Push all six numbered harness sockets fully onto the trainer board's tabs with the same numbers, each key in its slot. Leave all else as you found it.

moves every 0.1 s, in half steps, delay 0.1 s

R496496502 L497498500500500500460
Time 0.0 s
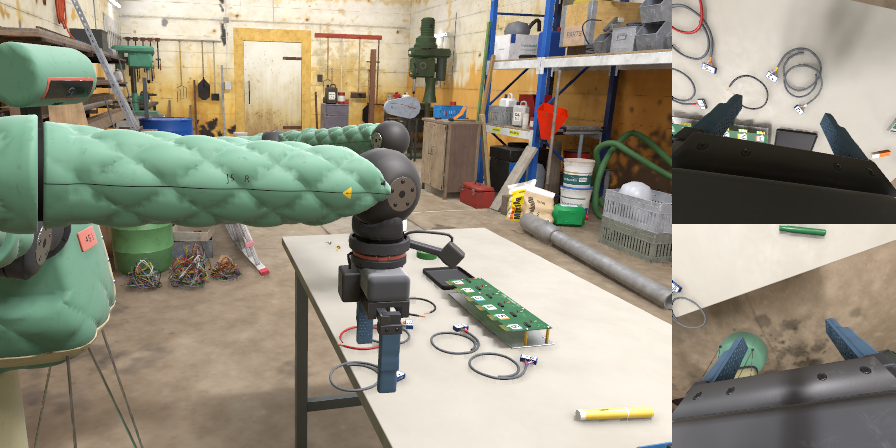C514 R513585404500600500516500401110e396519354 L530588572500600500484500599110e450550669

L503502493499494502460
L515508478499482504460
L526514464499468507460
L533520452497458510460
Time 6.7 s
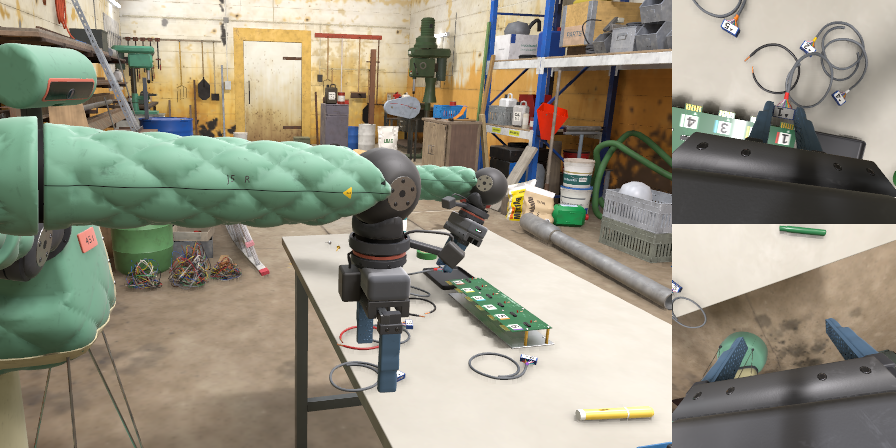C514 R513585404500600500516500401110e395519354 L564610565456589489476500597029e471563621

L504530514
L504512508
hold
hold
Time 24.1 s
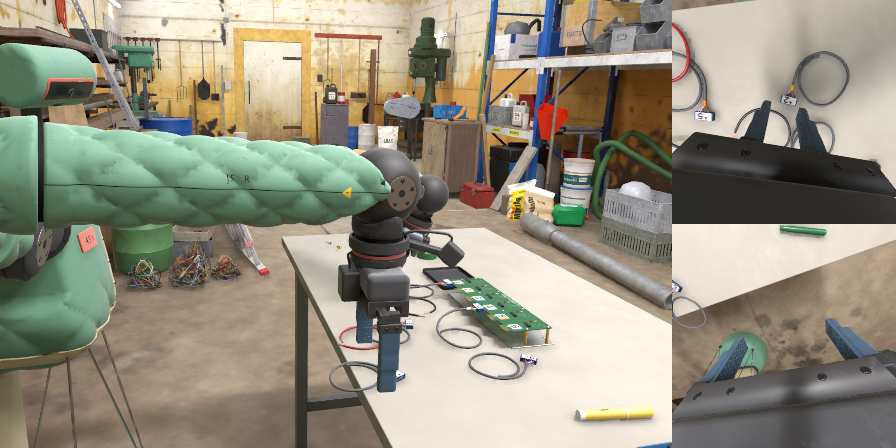C514 R513584404500600500516500401110e396519354 L532615562462593505515501599036e462559648

L488536508503504512500e513502472
L493520505502502504500e509508479
hold
hold
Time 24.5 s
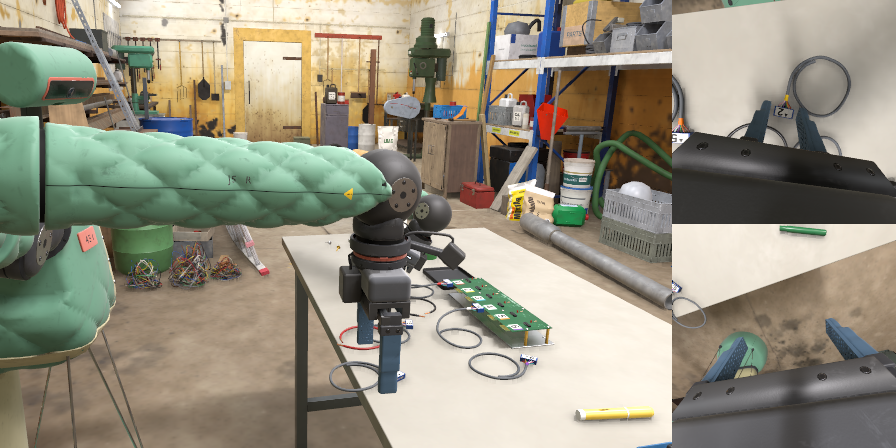C514 R513585404500600500516500401110e396519354 L530621563455589508518500598036e463557646

hold
L499508502
L500518503
L499520504
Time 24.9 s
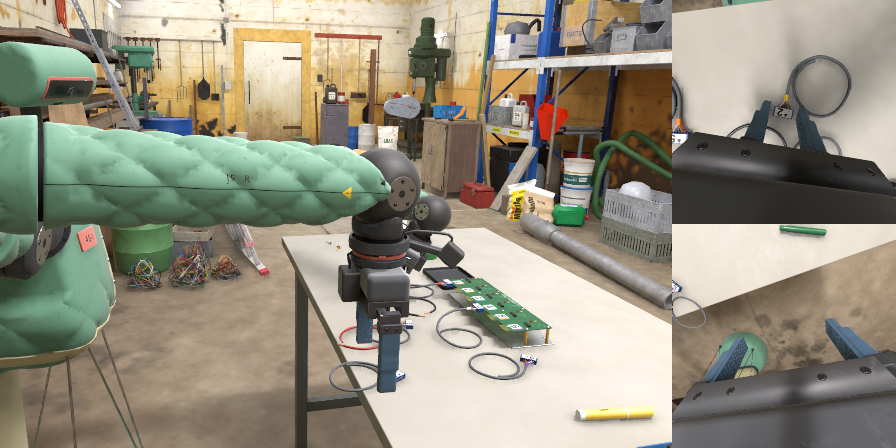C514 R513584404500600500516500401110e396519354 L530623563455589508518500598036e463557646

L497516503
L497510503
L499504502
hold
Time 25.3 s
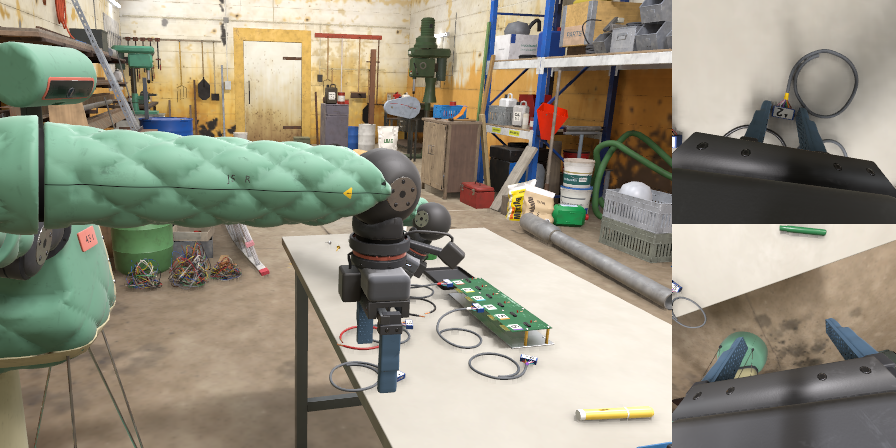C514 R513584404500600500516500401110e396519354 L530626564455589508517500598036e463560646

L497498500
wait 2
L499498502501500498464
hold
L497496500
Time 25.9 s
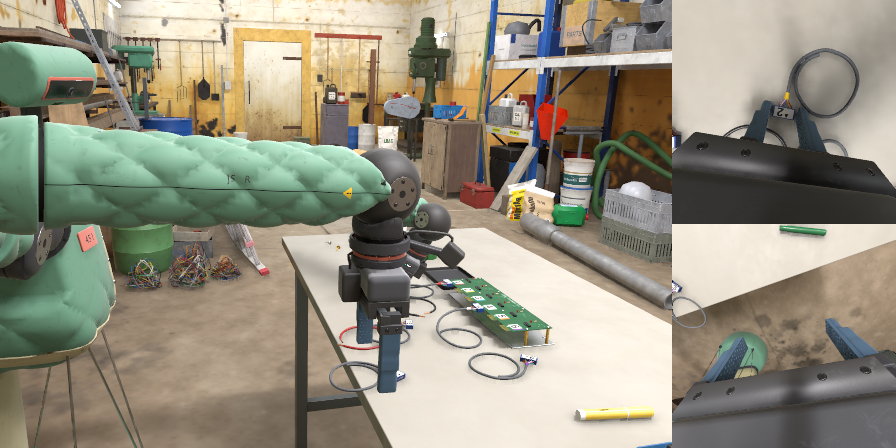C514 R513584404500600500516500401110e396519354 L530627564455589508517500598030e463560646

hold
L496492502
L497476503
L499454502
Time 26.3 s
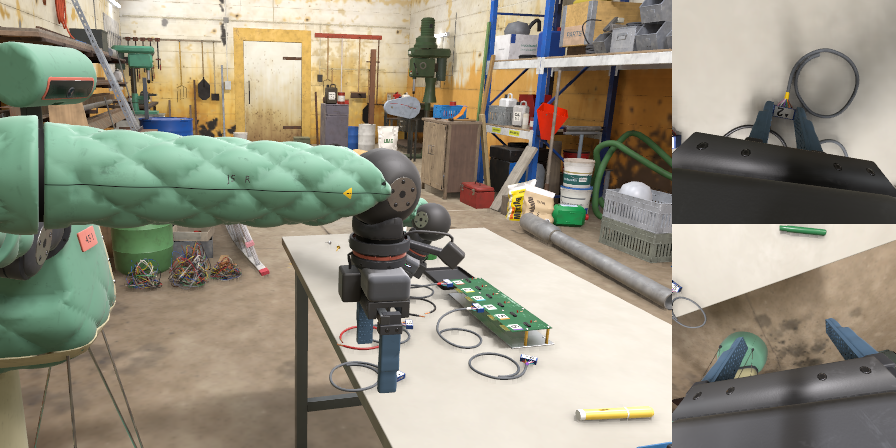C514 R513585404500600500516500401110e396519354 L530626564455589508518500598029e463559646

L497428500e505468484
L497406500e502430478
L497386500500494500500e499420479
L498378499500486500500e493418479
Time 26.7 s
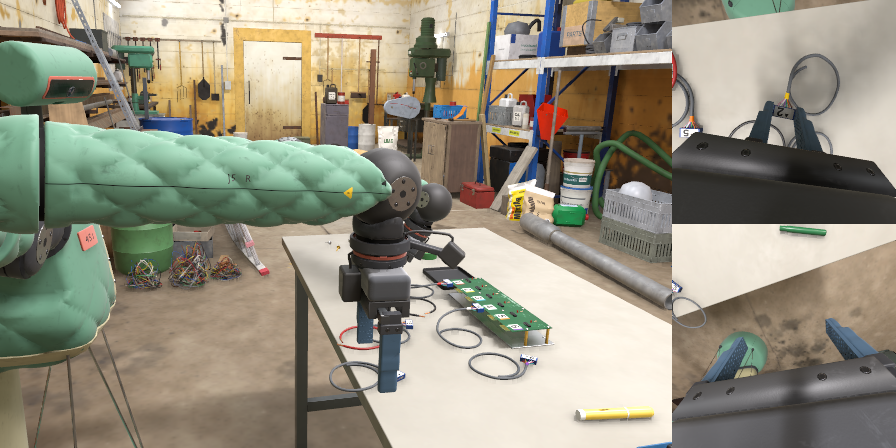C514 R513584404500600500516500401110e396519354 L530612564455589508518500598029e462549646

L511378499500482500500e494418469
L528380497500478500500e504438454
L559408491500476500500e519476431
L589438485500474500500e533500401
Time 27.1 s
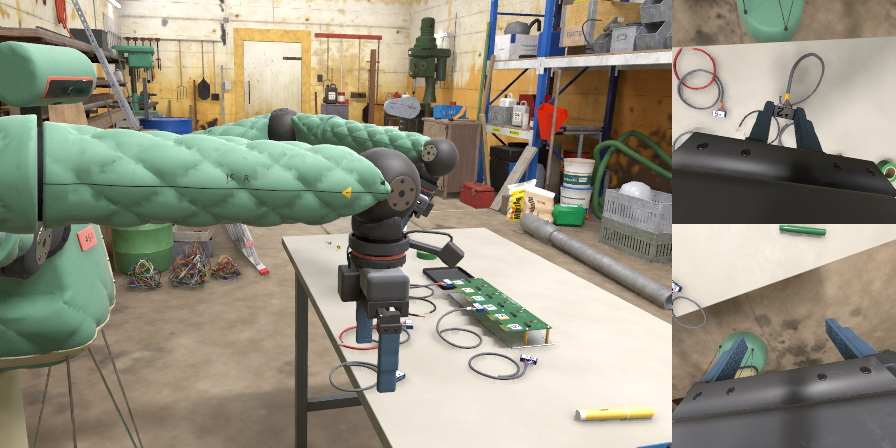C514 R513584404500600500516500401110e396519354 L533587563455589503505500600029e460531643

L605486481500476500500e546532378
R497498500 L603528480501478498500e548558370
L581572483501478498500e542574387
L554600484500480497500e531578417
